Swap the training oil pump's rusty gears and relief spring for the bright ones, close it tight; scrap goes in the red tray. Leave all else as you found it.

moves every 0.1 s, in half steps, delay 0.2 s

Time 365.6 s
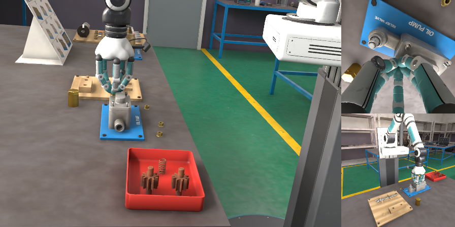C520 R465582524499600500455500411004t500489647i511495647m507508646r495507645l491497646e531442533

R503508501500604500500i492506495
R503510501500604500500i491504495
R502510499500604500500
R503510501500604500500
R503510501498604501500i494505496
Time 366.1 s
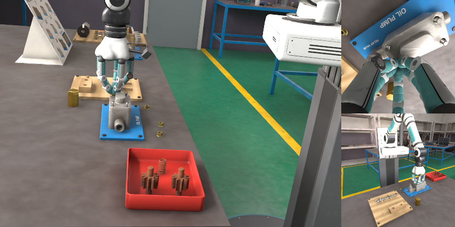C520 R465582524500600500401500486004t500490646i509495646m507508646r495507645l490497646e531442533

R503510503498604501500t500506497i494505496m494494496r504494496l508502496
R503510503500604500500i493505495m494493495r505493495l509503495
R503510503500604500500t500507496i491506494m493492494r506492495l510503494
R503510503500604500500t500508496i490506494m492491494r506491494l512503494
R503510503500604500500t500509495i489506493m491490493r507489493l513504493
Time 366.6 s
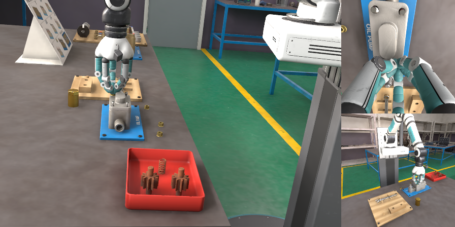C520 R465582524500600500432500574003t500491646i507495645m507508646r495508645l490497646e531442533

R504510500500604500500t500510494i488507492m491489492r508489492l514504492
R504510500500604500500i487507491m490489491r508488491l515504491
R505510502498604501500t500511493i485507490m489488490r509486490l516504490
R505510502498604501500t500511493i484507489m489487489r509485489l516505489
R504510500500604500500t500500501i502502501m498500501r498501501l500499501
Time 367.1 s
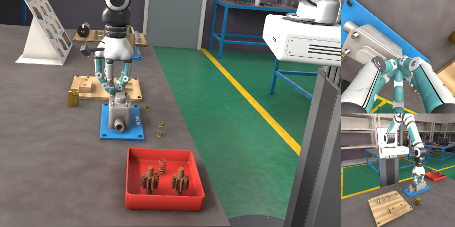C520 R465582524500600500522500597003t500491646i507495646m507507646r495508645l491498645e531442533

R504510500499604498500t500503501m497498501l503500501
R504510500499602498500
R505510502500570500500t500505497i493503496m494494495r502495497l506501496
R505510502500528500500t500506495i490504494m493492493r504493496l508502494
hold
